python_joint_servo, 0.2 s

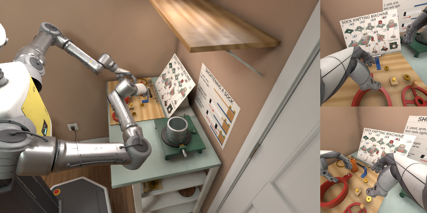R joints 63 13 -70 101 25 -67 101, 572 248 190, -8 53 -84, 98 18 2, 62, tips 12 12 134, 25 90 136, 6 90 135, -11 90 131. L joints 31 93 -64 120 40 -17 81, 561 400 138, 5 -41 -91, -100 -5 -3, 62, tips 12 -12 134, 25 -90 136, 6 -90 135, -11 -90 131. Torso joints 737. Base. Camera 345 -651 898, 30 69 -66, 93 -37 4
right.servo_j([1.097, 0.218, -1.224, 1.770, 0.433, -1.169, 1.764])
right.gripper.move(0.062)
right.move_thumb(0.012, 0.012, 0.134)
right.move_index(0.025, 0.090, 0.136)
right.move_middle(0.006, 0.090, 0.135)
right.move_ring(-0.011, 0.090, 0.131)
left.servo_j([0.545, 1.623, -1.114, 2.087, 0.693, -0.302, 1.417])
left.gripper.move(0.062)
left.move_thumb(0.012, -0.012, 0.134)
left.move_index(0.025, -0.090, 0.136)
left.move_middle(0.006, -0.090, 0.135)
left.move_ring(-0.011, -0.090, 0.131)
torso.move(0.737)
base.move(0.000, 0.000, 0.000)

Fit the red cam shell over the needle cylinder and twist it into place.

right.servo_j([1.093, 0.107, -1.288, 1.655, 0.378, -1.147, 1.797])
right.move_thumb(0.012, 0.011, 0.134)
right.move_index(0.025, 0.089, 0.136)
left.servo_j([0.561, 1.702, -1.222, 2.034, 0.807, -0.158, 1.278])
left.gripper.move(0.063)
left.move_thumb(0.013, -0.011, 0.134)
left.move_index(0.025, -0.089, 0.136)
